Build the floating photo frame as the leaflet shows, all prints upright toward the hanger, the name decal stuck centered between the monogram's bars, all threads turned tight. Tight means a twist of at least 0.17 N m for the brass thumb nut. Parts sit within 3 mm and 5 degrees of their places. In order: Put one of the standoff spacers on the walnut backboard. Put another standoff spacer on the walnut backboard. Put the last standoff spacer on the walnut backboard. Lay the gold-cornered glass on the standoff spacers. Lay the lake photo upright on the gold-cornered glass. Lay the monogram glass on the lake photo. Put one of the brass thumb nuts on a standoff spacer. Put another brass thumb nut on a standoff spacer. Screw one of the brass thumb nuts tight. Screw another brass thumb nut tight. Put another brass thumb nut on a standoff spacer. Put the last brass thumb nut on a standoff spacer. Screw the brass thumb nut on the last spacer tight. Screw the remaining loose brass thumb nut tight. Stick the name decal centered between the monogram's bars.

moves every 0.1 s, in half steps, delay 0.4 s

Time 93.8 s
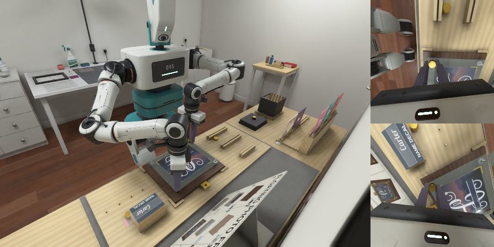C533 R495643362500600500492500600023e424593380 L509643431500600500579500438023e565565480

R500500500500384500500 L500498500500384500500
R500500500500384500500 L500500500500384500500
R500500500500384500500 L500500500500384500500
R500500500499384498500 L500500500500384500500
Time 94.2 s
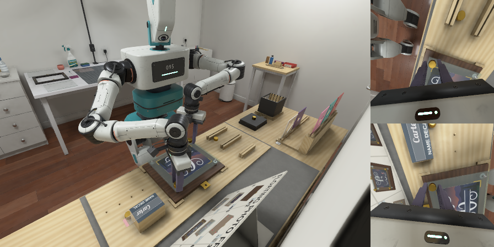C533 R496643362500600500454500589034e424591379 L509643431500600500596500474033e565565480

R500500500500384498500 L500500500500384500500
R500500500500384500500 L500500500500384500500
R500500498500386500500 L500500500500384500500
R500500500500386500500 L500500500500384500500
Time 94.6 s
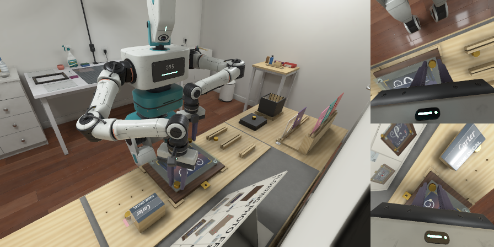C533 R495643362499600500402499521034e424588378 L509643431500600500582500558033e565564479

R500500500500384500500 L498500500498384500500
R500498500500384498500 L500500500498384500500
R500500500500384498500 L500500500500384502500
R500500500500384500500 L500500500500384502500
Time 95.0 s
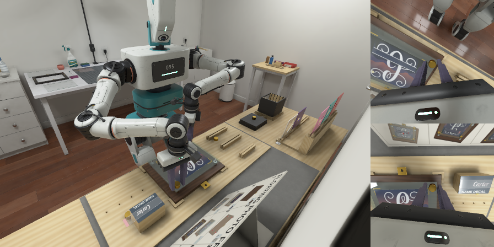C533 R496643362500600500422500438034e423586377 L509643431501600500507500600033e565565479

R500500500500384500500 L500500500500384500500
R500500500500384500500 L500500500500384500500e500496500
R500500500500384500500 L500500500500384500500
R500500500500384500500 L500500500500384500500
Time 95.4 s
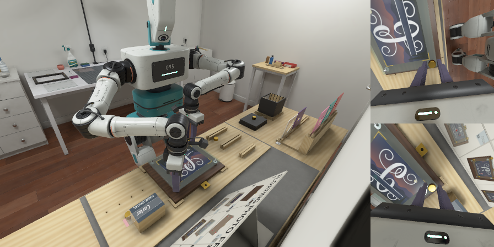C533 R495643362500600500498500400034e422584377 L509643431500600500428500569033e565565479

R500500500500386500500 L500500500500384500500
R500500500500386500500 L500500500500384498500
R500500500500384500500 L500500500500384498500
R500500500500384500500 L500500500500386500500
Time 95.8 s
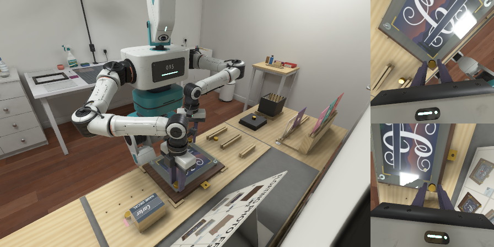C533 R495643362500600500576500435034e422582377 L509643431500600500401500488033e565565480

R500500500500384500500 L500500500500386500500
R500500500500384500500 L500500500500384500500e500494500
R500500500500394500465 L500500500500392500466
R500500500500438500500 L500500500500436500500
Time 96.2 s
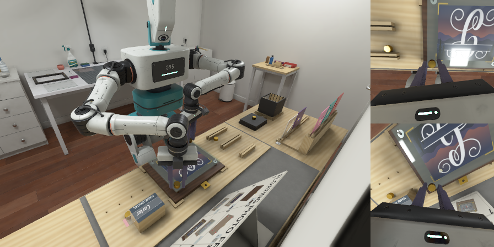C533 R496643362500600500599500517034e422581376 L509643431500600500446500416033e565565479

R500500500500490500500 L500500500500492500500
R500500500500550500500 L500500500500550500500
R500500502500596500500 L500500500500594500500
R500500502500614500500 L500500500500614500500
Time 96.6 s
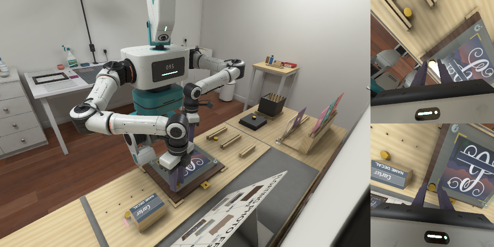C533 R496643362500600500552500585034e422579376 L509643431500600500528500404033e565565479

R500500502500614500500 L500500500500616500500
R501500502500614500500 L500500500500616500500
R501500502500616500500 L500500500500616500500
R501500502502616500500 L500500498500616500500
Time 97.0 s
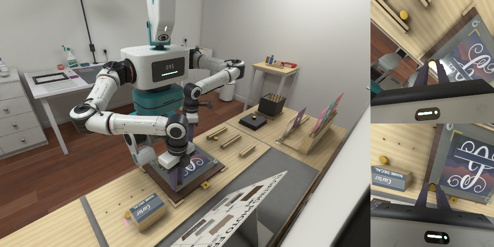C533 R495643362500600500574500567024e422580376 L509643431500600500500500400024e565565480

R501500502502616500500 L500500498500616500500
R501500502500616500500 L500500498500616500500
R501500502500616500500 L499500498500616500500
R504500501500616498500 L499500498500616500500
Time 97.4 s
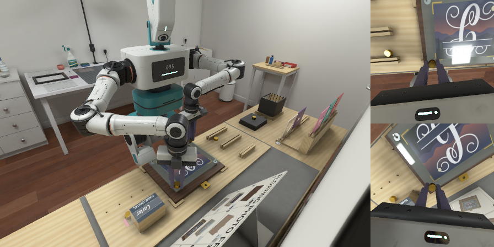C533 R495643362500600499599500486024e422581376 L509643431500600500422500437024e565565480

R504500501500616498500 L499500498500616500500
R504500501500616498500 L499500498500616500500
R504500501500614498500 L498500500500616500500
R504500501500614500500 L498500500500616500500
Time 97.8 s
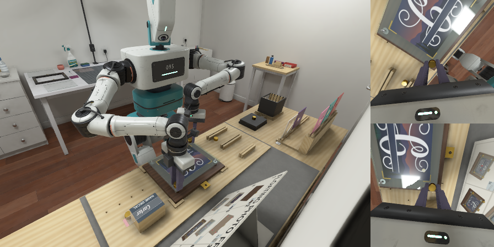C533 R495643362499600500552500414024e422583377 L509643431500600500402500520024e565565480

R504500499500616500500e504504501 L498500500500616500500e499494498
R502500499500616500500 L498500500500616500500
R502500499498616500500 L498500500500616500500
R502500499498616500500 L498500500500616500500
